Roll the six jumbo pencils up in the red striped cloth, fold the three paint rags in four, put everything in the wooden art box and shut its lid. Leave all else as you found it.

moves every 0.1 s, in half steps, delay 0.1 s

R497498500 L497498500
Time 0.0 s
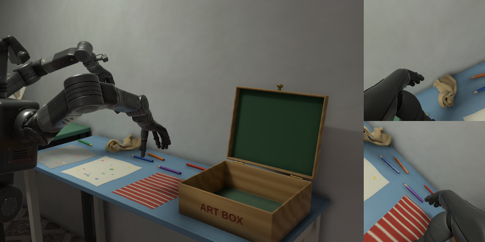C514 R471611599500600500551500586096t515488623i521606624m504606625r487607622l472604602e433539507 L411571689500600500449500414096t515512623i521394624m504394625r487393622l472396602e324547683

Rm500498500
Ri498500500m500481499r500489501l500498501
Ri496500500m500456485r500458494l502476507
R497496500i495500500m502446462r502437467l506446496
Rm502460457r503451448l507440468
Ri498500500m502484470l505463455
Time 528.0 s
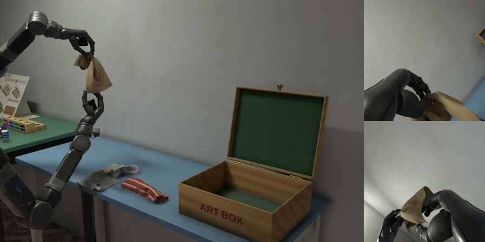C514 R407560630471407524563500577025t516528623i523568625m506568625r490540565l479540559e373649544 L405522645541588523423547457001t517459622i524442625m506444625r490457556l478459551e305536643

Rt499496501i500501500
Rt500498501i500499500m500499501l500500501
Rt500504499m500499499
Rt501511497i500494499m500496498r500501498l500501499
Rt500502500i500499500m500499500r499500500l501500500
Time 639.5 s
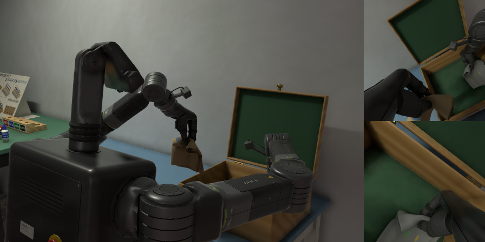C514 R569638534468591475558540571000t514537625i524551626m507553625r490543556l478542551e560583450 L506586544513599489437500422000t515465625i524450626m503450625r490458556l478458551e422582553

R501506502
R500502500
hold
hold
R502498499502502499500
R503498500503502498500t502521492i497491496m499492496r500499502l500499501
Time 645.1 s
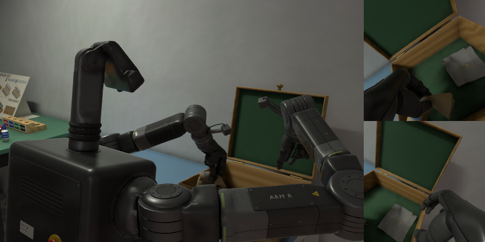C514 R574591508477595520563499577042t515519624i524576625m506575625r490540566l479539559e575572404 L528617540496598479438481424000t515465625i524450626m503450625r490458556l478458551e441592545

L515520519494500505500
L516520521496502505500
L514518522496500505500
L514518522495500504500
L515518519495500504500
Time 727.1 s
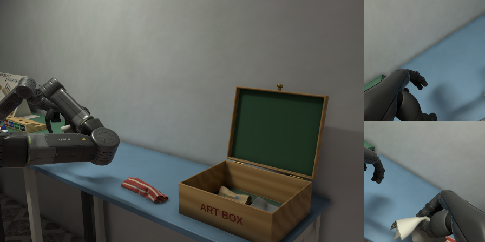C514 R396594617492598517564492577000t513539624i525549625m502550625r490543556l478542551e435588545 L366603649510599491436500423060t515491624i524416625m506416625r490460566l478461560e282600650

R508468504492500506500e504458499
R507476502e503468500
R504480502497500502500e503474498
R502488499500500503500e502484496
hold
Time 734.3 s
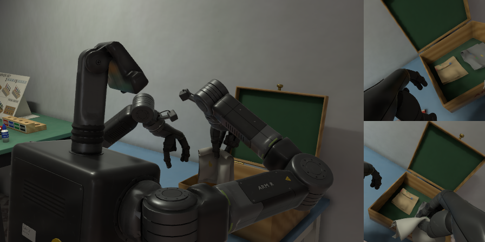C514 R527586515487598511564500577000t513539625i525549625m502550625r490543556l478542551e566577440 L496603546510599491435500424060t515491624i524416625m506416625r490460566l478461560e412600548

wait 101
R500498503 L496498501
R501500512e498486501 L492498506t500501500i500499500m500499500
R502502522497500500500e498474501 L486498511
R501500527e496468505 L482496516501500502500t500501500i500499500m500499500
R501502530497500500500e491478512 L481496518t500501500
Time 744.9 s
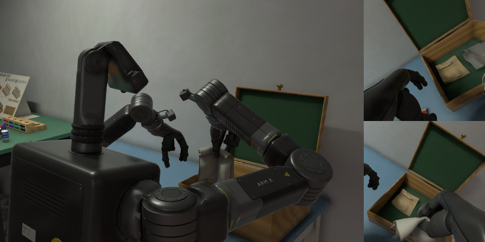C514 R527587519487599510564501577000t513539625i525549625m502550625r490543556l478542551e565573441 L493603548510599491435500424061t515491624i524415625m507415625r490460566l478461560e409600548

R503502530498500501500 L481498518t500501500i500499500m500499500
R503500530498500501500 L481498518501500502500t500501500
R501502530498500501500 L479500516t500501500i500499500m500499500
R501502530497500500500 L481496515501500502500t500501500
R502502529497500500500 L481496515t500502500i500499500m500499500
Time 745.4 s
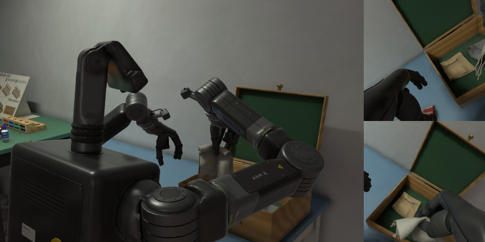C514 R527588526486599508564503577000t513539625i525549625m502550625r490543556l478542551e562571445 L489603553509599492435500424063t515492624i524414625m507414625r490460566l478461560e404599548

R502504529497500500500 L482496516503498500500t500501500
R502506526 L481498518t500501500i500499500m500499500
R501510524498500501500 L481498518501500502500t500501500i500499500m500499500
R502512522 L482498516501500502500i500498500m500498500
R502516522497500500500 L482498516501500502500t500501500i500499500m500499500
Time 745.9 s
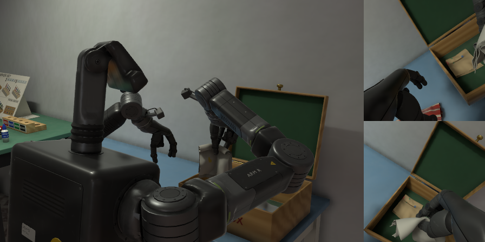C514 R528590534486599505564506577000t513539625i525549625m502550625r490543556l478542551e558571450 L484603558508599493436500423066t515494624i524412625m507412625r490460566l478461560e398598547

R502518519496500501500 L481498515501500502500t500501500i500499500m500499500
R501522517 L481498515501500502500t500501500
R501524514498500501500 L482498516t500502500i500499500m500499500
R501526512498500501500 L482498516501500502500
R500526510497500502500 L482498516501500502500t500502500i500498500m500498500
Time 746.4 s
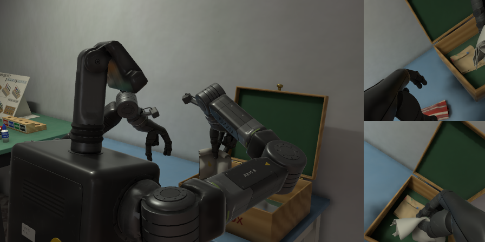C514 R528596539485599502564508576000t513539625i525549625m502550625r490543556l478542551e556574453 L479603563507600494436500423069t515496624i524411625m507411625r490460566l478461560e393598546

R502528509497500502500 L482500516502502503500
R501528507497500502500 L482502516502506503500t500502500i500497500m500497500
R502530506496500501500 L482502516504506502500
R501528504494500502500 L484502518504506502500t500503500i500498500m500498500
R502528503 L484502518502506503500
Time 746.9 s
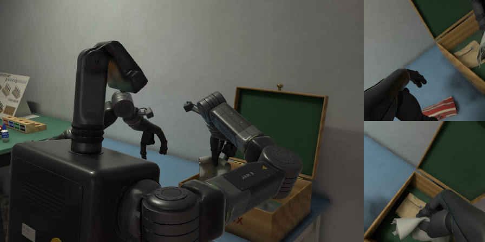C514 R528604541483599498564513576000t513539625i525549625m502550625r490543556l478542551e554577455 L474604568505600496433500426075t515498624i524408625m507408625r490460566l478461560e389597545

R503530500495500504500e498508504 L484502518502506503500t500502500i500498500m500498500
R503528500 L485502514
R503522500497500502500 L486502511501504502500t500501500
R502516499497500502500 L489500509501504502500
R500512497 L492500506
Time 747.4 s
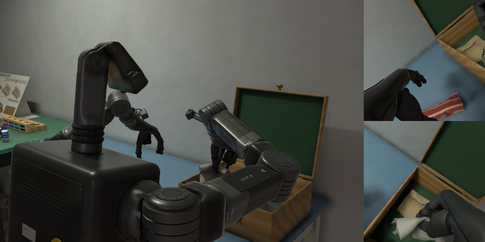C514 R529611542481598495563516576000t513539625i525549625m502550625r490543556l478542551e554579455 L471605572503600497430500428079t515500624i524406625m507406625r490460566l478461560e386597545

hold
hold
hold
hold
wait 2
R499498493 B502501500
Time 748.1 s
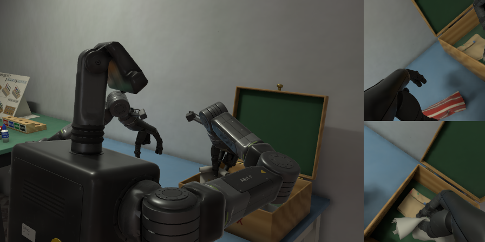C514 R529612542481598494563517576000t513539625i525549625m502550625r490543556l478542551e554580455 L470606572502600497430500429080t515501624i524406625m507406625r490460566l478461560e385597544

R499498488 B504502500
R499498483 B506504500
R498498478 B508505500
R495498471 B511506500
R495498468 B512507501
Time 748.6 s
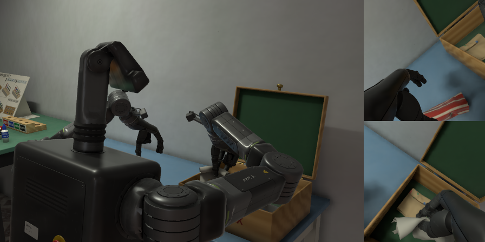C514 R529612542481598494563517576000t513539625i525549625m502550625r490543556l478542551e557581457 L471606576502600497430500429080t515501624i524406625m507406625r490460566l478461560e386597548

R497498467498500501500 B513508501
R494498467 B513508501
R494496467 B513508500
R495498468 B513507500
R497496470 B512507500
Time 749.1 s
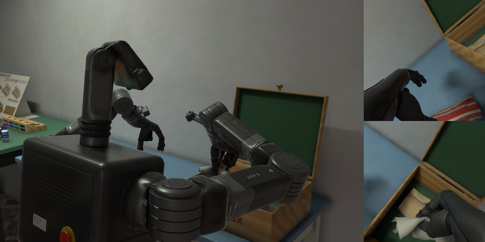C514 R529612542481598494563517576000t513539625i525549625m502550625r490543556l478542551e562583460 L472606584502600497430500429080t515501624i524406625m507406625r490460566l478461560e387597556

R498498474 B510506501
R498498478 B507505500
R496498482 B505503500
B503502500
hold
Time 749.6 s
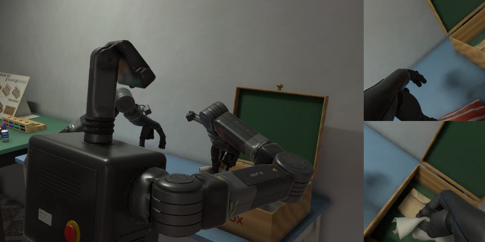C514 R528612542481598493563518576000t513539625i525549625m502550625r490543556l478542551e564583462 L472606588502600497430500429080t515501624i524406625m507406625r490460566l478461560e387597560

hold
hold
hold
hold
hold
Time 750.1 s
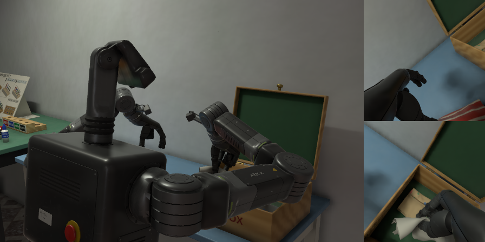C514 R529612542480598493563518576000t513539625i525549625m502550625r490543556l478542551e564583462 L472606588502600497430500429080t515501624i524406625m507406625r490460566l478461560e387597560

hold
hold
hold
hold
R503502500
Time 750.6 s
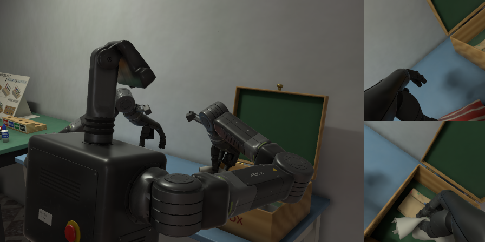C514 R529612542480598493563518576000t513539625i525549625m502550625r490543556l478542551e564583462 L472606588502600497430500429080t515501624i524406625m507406625r490460566l478461560e387597560

R507506502498500501500
R509512505495500504500
R511514507495500504500
R510514510494500502500
R513514510494500502500
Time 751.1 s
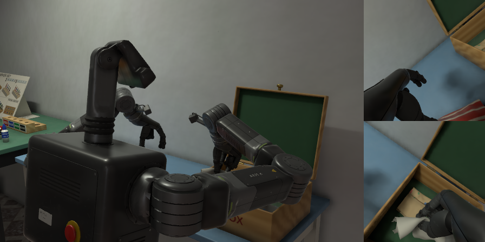C514 R530615544479597491563521575000t513539625i525549625m502550625r490543556l478542551e563584463 L472606588502600497430500429080t515501624i524406625m507406625r490460566l478461560e387597560

R513514510492500503500
R513516510
R511516511495500504500
R511516511
R513514513497500502500
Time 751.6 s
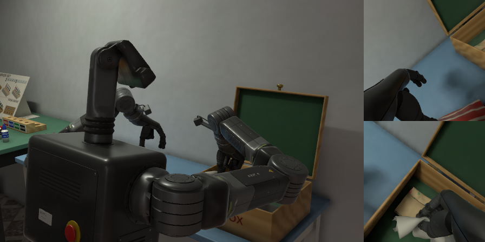C514 R534620548476596485562527574000t513539625i525549625m502550625r490543556l478542551e561586466 L472606588502600497430500429080t515501624i524406625m507406625r490460566l478461560e387597560

R514514512497500502500
R514512512497500502500
R513514510497500502500
R511514511498500504500
R511514511498500504500
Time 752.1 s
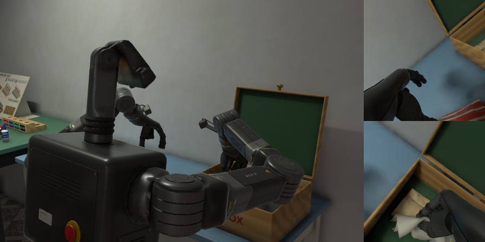C514 R536623551474595482561531573000t513539625i525549625m502550625r490543556l478542551e560587467 L472606588502600497430500429080t515501624i524406625m507406625r490460566l478461560e387597560

R513512513497500502500
R513512513497500502500
R511514511
R513516510497500502500
R513516510497500502500
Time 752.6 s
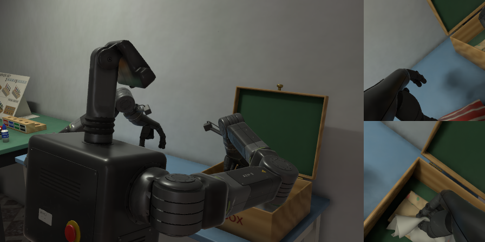C514 R539627554472594480560534572000t513539625i525549625m502550625r490543556l478542551e557588470 L472606589502600497430500429080t515501624i524406625m507406625r490460566l478461560e387597560

R510516510497500502500
R509516508497500502500
R510516510
R510518510498500504500
R508518507
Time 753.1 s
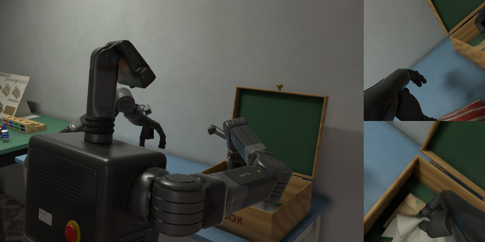C514 R542632558469592476559538571000t513539625i525549625m502550625r490543556l478542551e553589473 L472606588502600497430500429080t515501624i524406625m507406625r490460566l478461560e387597560

R508518504497500502500
R506514505
R504510505498500501500
R504506502
hold
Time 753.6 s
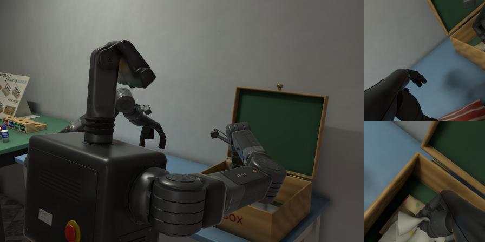C514 R543636559468591475558540570000t513539625i525549625m502550625r490543556l478542551e551590475 L472606589502600497430500429080t515501624i524406625m507406625r490460566l478461560e387597560

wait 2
R502498499
R503498500502500499500t504520493i496492497m504491496r500500501l500499501
R504496505505500496500t503507497i498503500m504501498r500500504l501498503
R504494505506500495500t502502499i499504500m503502499r500499506l501498507
R505494504506500495500t501495500i500508499m501509499r500498508l500499504
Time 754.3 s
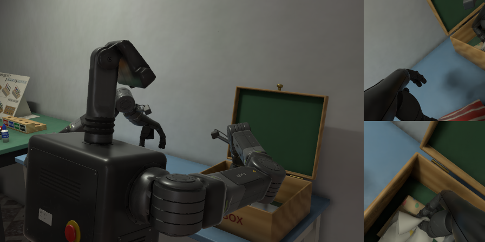C514 R544636560469592476559538571000t514538624i524551626m506553626r490543559l478540553e551590475 L472606589502600497430500429080t515501624i524406625m507406625r490460566l478461560e387597560

R507494502505500496500t502500500i500507499m501504500
R508496504505502496500t502494500i500515499m501508500r500499503l500500502
R506494505506502495500t500498500i500505500m500502500
R505494504506500495500t500493500i500505500m500506500r500500501
R505494504506500495500t500497500i499500500m500502500l501500501
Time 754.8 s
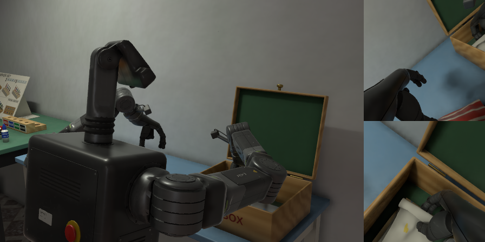C514 R546636562472594481561533572013t515534624i524563625m507561625r490541565l478539558e552590474 L472606589502600497430500429080t515501624i524406625m507406625r490460566l478461560e387597560

R505496504506500495500t500492500i500506500m500507500
R502496503506500495500t500498500i500502500m500502500
R503496500506500495500t500493500i500506500m500507500
R503494500505500496500t500493500i500506500m500507500e505494496
R502494499505500496500t500494500i500506500
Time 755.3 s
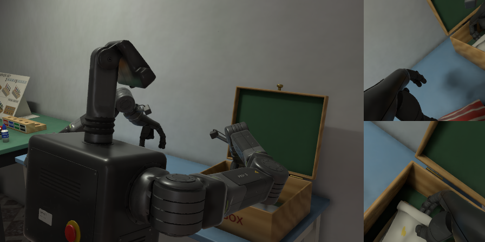C514 R547635564476596486562526574028t515525624i524568625m507569625r490541566l479539559e553590473 L472606589502600497430500429080t515501624i524406625m507406625r490460566l478461560e387597560

R502494499505500496500
R500496497505500496500
R500498497
hold
hold
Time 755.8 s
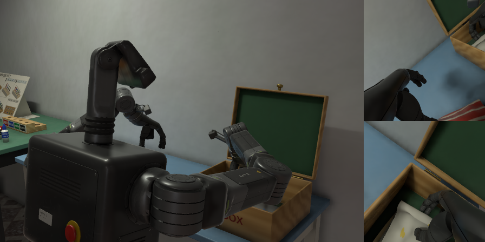C514 R547635564479597489563522575037t515521624i524573625m507573625r490541566l479539559e554590472 L472606588502600497430500429080t515501624i524406625m507406625r490460566l478461560e387597560

R500490497
R500482497
R500470497502500499500
R502464496
R505462491502500496500
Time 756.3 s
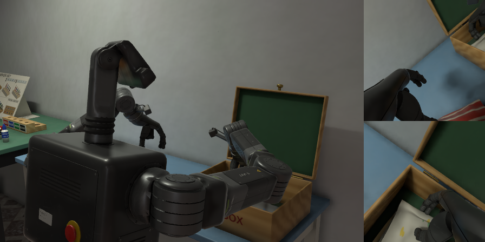C514 R547632564479597489563522575037t515521624i524573625m507573625r490541566l479539559e554588472 L472606588502600497430500429080t515501624i524406625m507406625r490460566l478461560e387597560

R507464487
R510468480502498496500
R513470475502498496500
R513472472502500496500
R513472472502500496500
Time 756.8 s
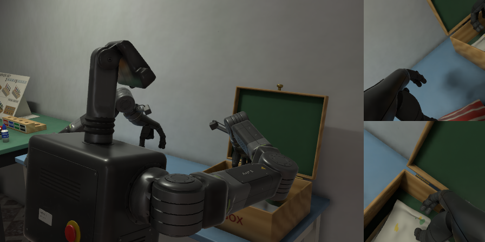C514 R550624561482598490563519576037t515521624i524573625m507573625r490541566l479539559e558585470 L472606589502600497430500429080t515501624i524406625m507406625r490460566l478461560e387597560

R513472472502500496500
R513474472502500496500
R513474472502500496500
R512478470e519488475
R514482466502500496500
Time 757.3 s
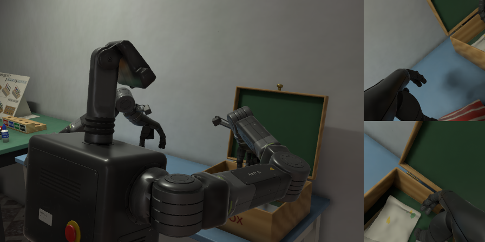C514 R553618555486599492563515576037t515521624i524573625m507573625r490541566l479539559e563583464 L472606588502600497430500429080t515501624i524406625m507406625r490460566l478461560e387597560

R514488466502498496500
R513492465502500496500
R513494465502500496500
R513496462502500493500
R513498462
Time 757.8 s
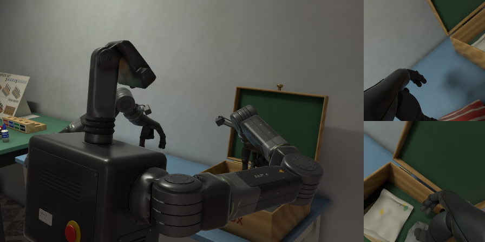C514 R557615546490599494564511576037t515521624i524573625m507573625r490541566l479539559e569583455 L472606588502600497430500429080t515501624i524406625m507406625r490460566l478461560e387597560

R513500462502500496500
R513500462502500496500
R513500462504500495500
R513498462501500494500
R513498465502500496500
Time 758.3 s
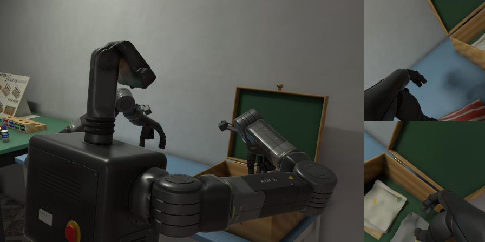C514 R561616537495600496564506576037t515521624i524573625m507573625r490541566l479539559e574584446 L472606588502600497430500429080t515501624i524406625m507406625r490460566l478461560e387597560

R511498469502498496500
R507498477
R505498484500500497500
R503498490
R501500494
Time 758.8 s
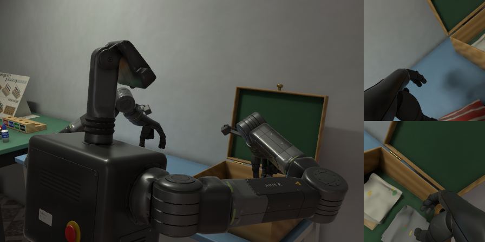C514 R563615531498600497564504577037t515521624i524573625m507573625r490541566l479539559e575585441 L472606588502600497430500429080t515501624i524406625m507406625r490460566l478461560e387597560

hold
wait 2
R499500498498500501500
R499504498497500502500
R500508500495500504500
R500512500495500506500
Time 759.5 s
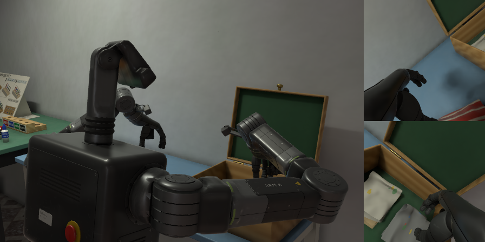C514 R563617531496600495564506577037t515521624i524573625m507573625r490541566l479539559e575585441 L472606588502600497430500429080t515501624i524406625m507406625r490460566l478461560e387597560

R500514500493500508500e498498507
R500514500493500508500
R501514502494500505500
R498516501492500506500
R498516501492500506500
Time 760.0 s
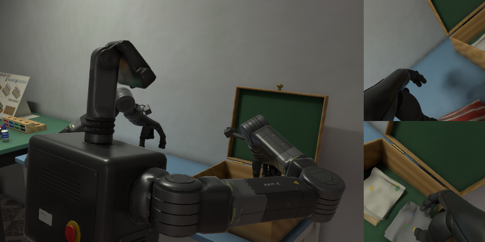C514 R563621532491599489563515576037t515521624i524573625m507573625r490541566l479539559e574585443 L472606588502600497430500429080t515501624i524406625m507406625r490460566l478461560e387597560

R498514501492500506500
R500514500494500505500
R498512501495498506500
R500514503495500506500
R498514504492500506500
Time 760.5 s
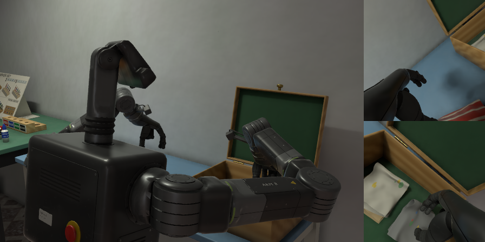C514 R562625532485597483562523575037t515521624i524573625m507573625r490541566l479539559e573587446 L472606588502600497430500429080t515501624i524406625m507406625r490460566l478461560e387597560

R498514504492500506500
R495512504494500505500
R495510504495500504500
R495508506497500502500
R495506509
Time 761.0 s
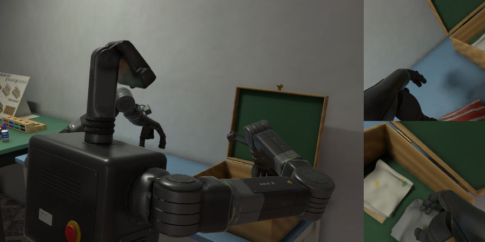C514 R561628534482596477561529574037t515521624i524573625m507573625r490541566l479539559e572588449 L472606588502600497430500429080t515501624i524406625m507406625r490460566l478461560e387597560

R493504511498500501500
R494504512
R494504512498500501500
R496506511
R495506509
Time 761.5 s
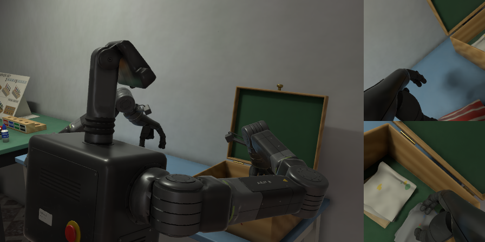C514 R559630537481595476561531573037t515521624i524573625m507573625r490541566l479539559e569588453 L472606589502600497430500429080t515501624i524406625m507406625r490460566l478461560e387597560

R496506508
R495508509
R496510508
R499510508
R499510508
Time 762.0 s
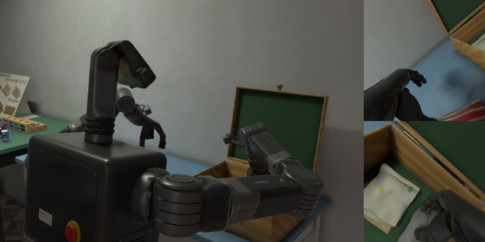C514 R559632540480595476561531573037t515521624i524573625m507573625r490541566l479539559e568589455 L472606588502600497430500429080t515501624i524406625m507406625r490460566l478461560e387597560

R498510507
R498510507
R499510506
R501512504
R500510503
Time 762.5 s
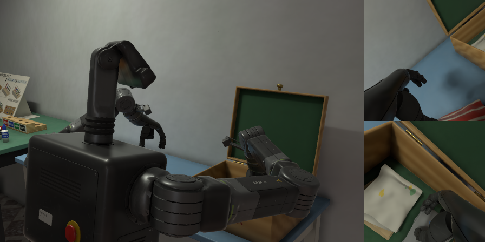C514 R558636542481595476561531573037t515521624i524573625m507573625r490541566l479539559e566591458 L472606588502600497430500429080t515501624i524406625m507406625r490460566l478461560e387597560

R498508501
R500504500
hold
hold
hold
R499488498
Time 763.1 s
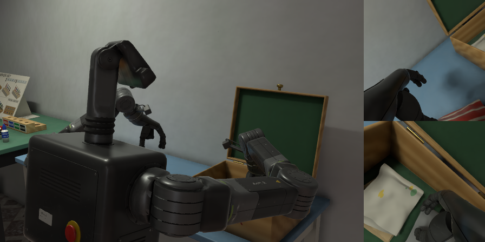C514 R558637543481595476561531573037t515521624i524573625m507573625r490541566l479539559e566591458 L472606588502600497430500429080t515501624i524406625m507406625r490460566l478461560e387597560

R498474497
R499458496503500500500
R502450493504500499500t500499500e508474497
R506446488506502498500e511472489
R509448483505502496500t500498500i500501500m500501500
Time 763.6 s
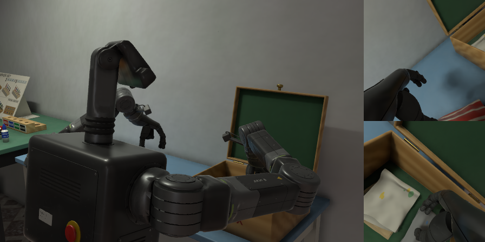C514 R558629543481596478561529574037t515521624i524573625m507573625r490541566l479539559e567588458 L472606588502600497430500429080t515501624i524406625m507406625r490460566l478461560e387597560

R512452476506500498500
R515452473508500497500t500498500i500502500m500502500
R515452471508500497500
R515452471508500497500t500498500i500502500m500502500
R515454471508500497500
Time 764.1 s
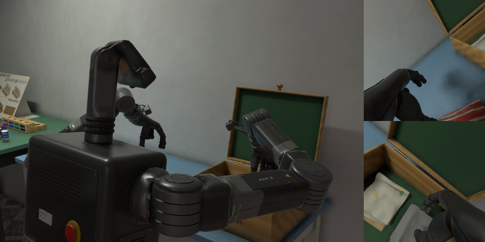C514 R562618537484597484562523575042t515519624i524575625m507575625r490541566l479539559e571583451 L472606588502600497430500429080t515501624i524406625m507406625r490460566l478461560e387597560

R518456468508502497500t500498500i500502500m500502500
R519462465506502498500
R520466461506500498500t500498500i500502500m500502500
R522472460
R524476456504500499500t500498500i500502500e516490455
